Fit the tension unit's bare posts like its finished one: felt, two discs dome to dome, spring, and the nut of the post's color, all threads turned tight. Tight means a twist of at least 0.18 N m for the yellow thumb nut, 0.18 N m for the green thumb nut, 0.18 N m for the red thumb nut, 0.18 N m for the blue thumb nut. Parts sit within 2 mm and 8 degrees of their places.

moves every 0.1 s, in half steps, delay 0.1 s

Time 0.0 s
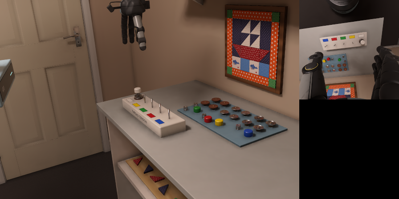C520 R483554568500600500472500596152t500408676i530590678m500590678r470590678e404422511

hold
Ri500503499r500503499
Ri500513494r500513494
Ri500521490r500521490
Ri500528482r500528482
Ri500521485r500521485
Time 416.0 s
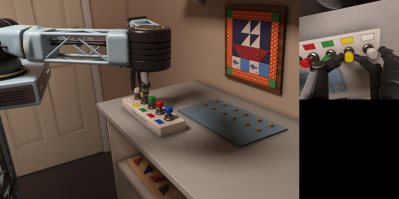C520 R485611577500600500490500600023t500476675i530595676m500522678r470597675e497541462

R500498500500582500500e500508500
R500498500500582500500e500508500
R500498500500582500500e500506500
R500498500500584500500e499510504
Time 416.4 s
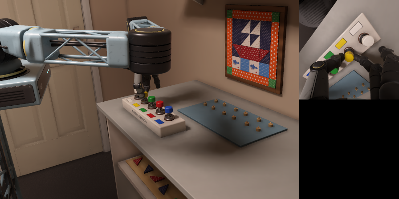C520 R485611577500600500549500587022t500476675i530595676m500522678r470597676e497543462

R499498498500584500500e499512503
R500498500500582500500
R500498500500582500500e500506500
R499498498500582500500e499512503
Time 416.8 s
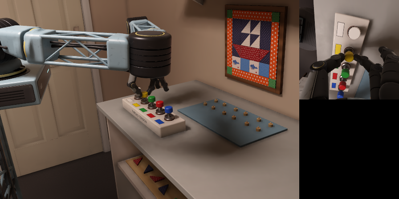C520 R485611577500600500590500544022t500476675i530595676m500522678r470597676e497545462

R499498498500580500500e499514503
R500498500500566500500
R500498500501552502500e499504498
R499498498501544502500e498508501
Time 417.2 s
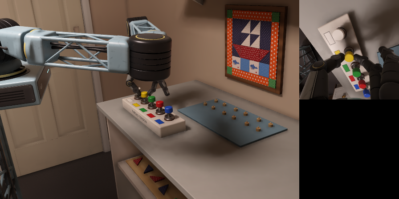C520 R485611577500600500600500493022t500476675i530595676m500522678r470597676e497547462

R499498498500542500500
R500498500500542500500e499506504
R500498500500542500500
R499498498500542500500e499508503
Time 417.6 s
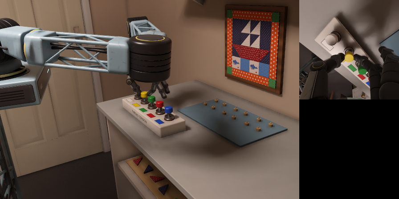C520 R485611577500600500593500462022t500476675i530595676m500522678r470597676e497548462

R499498498500540500500
R500498500500532500500
R500498500500522500500e500504500
R500498500500516500500
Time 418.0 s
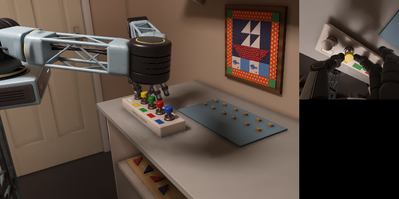C520 R485611577500600500580500441023t500476675i530595676m500522678r470597676e497549462

R500500500500498500500
hold
hold
hold
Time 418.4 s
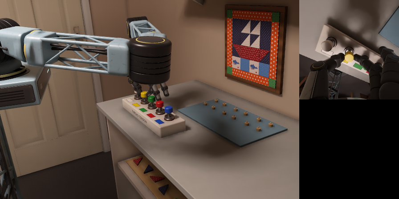C520 R485611577501600500581499441022t500476675i530595676m500522678r470597676e497549462

hold
R500498500t500514495m500478491r500499500
R500496500t500505499m500492498
Rt500499500m500500501r500501500
Rm500501500r500501500
Rt500499499
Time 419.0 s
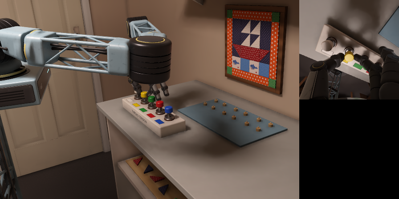C520 R485610577500600500580499441026t500474676i530595676m500524679r470598675e497548462

Rm500500499
R500496500t500498499m500502499
R500488500t500493500i500510495m500507499r500509495
R497472499t500488500i500519489m500511499r500515491
R492454496t500487500i500520488m500512500r500520487e502478495
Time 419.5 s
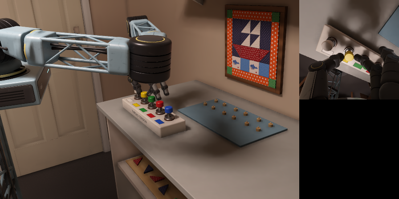C520 R485608577500600500580500440034t500470675i530599674m500527678r470601674e497546462

R475438483t500491500i500518488r500518487e500472487
R457428469i500512491r500513490e496468478
R443428459i500509493r500508493e494464472
R438438456e493460469
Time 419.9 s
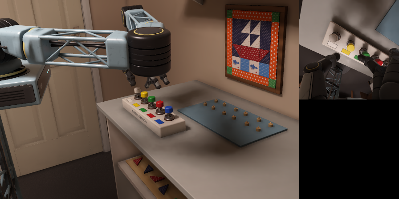C520 R479595572501600500580499440054t500460675i530620661m500537678r470621660e496540458

R442448461i500503497r500502498
R447454466e490420472
R456464473i500501499
R466472476
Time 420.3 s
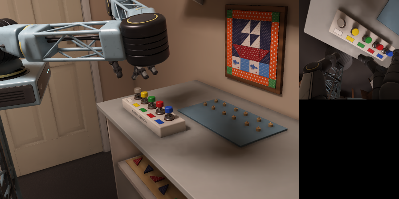C520 R467584565501600500580499440054t500460675i530624657m500537678r470624657e494526453

R477482483e493474486
R485486488e493470487
Re496478495
hold
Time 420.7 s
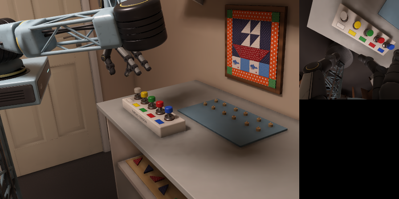C520 R462580561501600500580499440054t500460675i530625657m500537678r470624657e493521451

R500500500
hold
hold
hold
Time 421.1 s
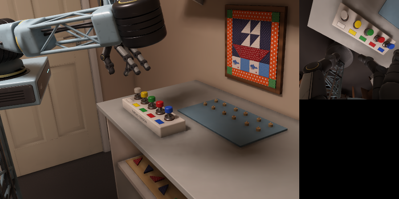C520 R462580561500600500580500440054t500460675i530625657m500537678r470624657e493521451

hold
hold
hold
hold
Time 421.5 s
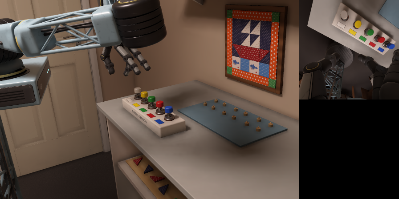C520 R462580561500600500580500440054t500460675i530625657m500537678r470624657e493521451

hold
hold
hold
hold
